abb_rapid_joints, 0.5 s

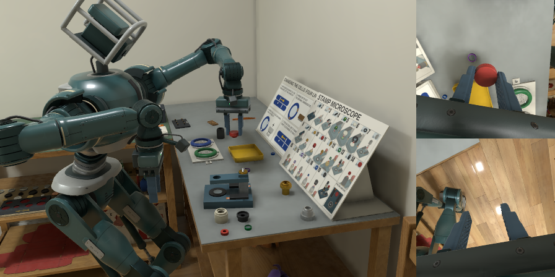R joints 131 76 -122 126 -78 92 29, 342 -321 150, 0 -1 -100, 31 -95 1, 47. L joints 117 37 -109 106 -70 82 156, 430 140 163, 0 0 -100, -100 -4 0, 33. Torso joints 298. Base. Camera 781 -1148 616, -31 89 -33, 95 31 -5
T_ROB_R: MoveAbsJ [131.0,76.3,-121.5,125.9,-77.8,92.2,29.2], vmax, fine, tool0;
T_ROB_R: g_MoveTo 47.3;
T_ROB_L: MoveAbsJ [116.8,37.1,-108.9,106.3,-70.2,82.5,156.5], vmax, fine, tool0;
T_ROB_L: g_MoveTo 32.8;
Set_torso [298.0];
Set_base [0.0,0.0,0.0];

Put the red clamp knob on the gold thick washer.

T_ROB_R: MoveAbsJ [130.9,76.2,-121.5,125.8,-77.8,92.2,29.2], vmax, fine, tool0;
T_ROB_L: MoveAbsJ [116.8,37.0,-108.9,106.3,-70.2,82.5,156.4], vmax, fine, tool0;
T_ROB_L: g_MoveTo 24.5;
Set_base [27.8,-78.1,2.5];
